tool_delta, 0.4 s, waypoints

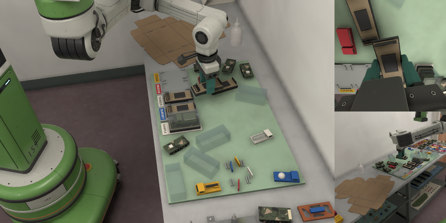R 79 847 958, 1 100 0, 32 0 -95, 47. Base. Camera 935, -6 71 70, 100 8 0

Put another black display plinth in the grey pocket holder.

R425392508500499521491 B500500500
